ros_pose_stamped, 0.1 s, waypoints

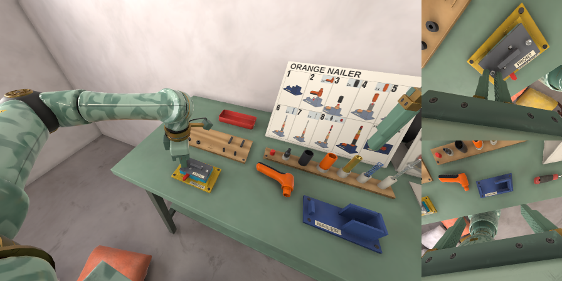R 469 -200 279, -1 -1 -100, 0 -100 1, 110. L 460 244 47, 0 1 -100, -85 -53 -1, 12. Base. Head 24 43. Camera 200 33 448, 67 29 -69, 40 -92 0
right_pose: {position: {x: 0.4692, y: -0.1995, z: 0.2793}, orientation: {x: 1.000, y: 0.000, z: -0.003, w: 0.003}}
right_gripper: {position: 0.1100}
left_pose: {position: {x: 0.4604, y: 0.2444, z: 0.0469}, orientation: {x: -0.875, y: 0.484, z: 0.002, w: 0.004}}
left_gripper: {position: 0.0122}
base: {forward: 0.0000, left: 0.0000, turn_left: 0.000}
head: {pan: 0.412, tilt: 0.756}

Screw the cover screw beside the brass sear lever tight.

right_pose: {position: {x: 0.4683, y: -0.1992, z: 0.2785}, orientation: {x: 1.000, y: 0.000, z: 0.000, w: 0.000}}
left_pose: {position: {x: 0.4580, y: 0.2410, z: 0.0474}, orientation: {x: -0.985, y: 0.173, z: 0.004, w: 0.003}}
base: {forward: -0.0011, left: 0.0004, turn_left: 0.000}
head: {pan: 0.404, tilt: 0.753}
